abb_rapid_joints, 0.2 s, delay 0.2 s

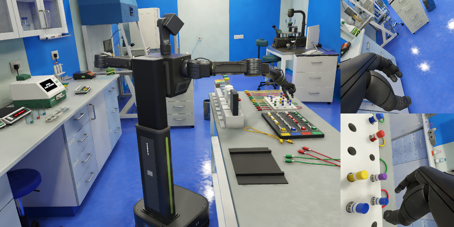R joints 92 61 -111 67 57 -47 28, 610 -552 74, -8 -42 -91, 98 -18 0, 23, tips 12 14 104, 13 64 106, 5 36 62, -8 34 55, -18 33 50. L joints 78 126 -87 133 56 -62 66, 281 532 135, 0 1 -100, -67 -74 0, 36, tips 13 -15 105, 20 -64 105, 6 -64 105, -8 -34 55, -18 -33 50. Torso joints 747. Base. Camera -1220 -1184 614, 69 64 -32, 66 -75 -6
T_ROB_R: MoveAbsJ [91.9,60.8,-110.8,66.7,57.3,-46.7,28.3], vmax, fine, tool0;
T_ROB_R: g_MoveTo 23.4;
T_ROB_R: Set_thumb [12.4,14.3,104.4];
T_ROB_R: Set_index [12.6,64.4,105.6];
T_ROB_R: Set_middle [5.5,36.2,62.4];
T_ROB_R: Set_ring [-8.3,33.7,55.2];
T_ROB_R: Set_little [-17.9,32.8,50.2];
T_ROB_L: MoveAbsJ [78.1,126.1,-87.1,133.1,56.3,-61.8,66.3], vmax, fine, tool0;
T_ROB_L: g_MoveTo 35.9;
T_ROB_L: Set_thumb [12.8,-15.1,104.7];
T_ROB_L: Set_index [20.0,-63.6,105.5];
T_ROB_L: Set_middle [5.7,-63.5,105.2];
T_ROB_L: Set_ring [-8.2,-34.3,54.9];
T_ROB_L: Set_little [-18.3,-33.1,49.7];
Set_torso [746.5];
Set_base [0.0,0.0,0.0];

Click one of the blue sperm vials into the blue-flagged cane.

T_ROB_R: MoveAbsJ [89.5,59.8,-110.8,64.8,56.8,-44.5,29.4], vmax, fine, tool0;
T_ROB_R: g_MoveTo 9.5;
T_ROB_R: Set_thumb [12.4,25.0,104.4];
T_ROB_R: Set_index [12.6,53.0,105.6];
T_ROB_R: Set_middle [5.5,36.2,62.5];
T_ROB_R: Set_little [-17.4,32.9,49.6];
T_ROB_L: MoveAbsJ [78.1,126.0,-87.1,133.1,56.2,-61.8,66.3], vmax, fine, tool0;
T_ROB_L: Set_thumb [12.6,-15.1,104.9];
T_ROB_L: Set_middle [5.7,-64.4,105.5];
T_ROB_L: Set_ring [-8.2,-34.3,55.0];
T_ROB_L: Set_little [-18.1,-33.1,49.7];
Set_base [-0.1,-0.1,0.0];
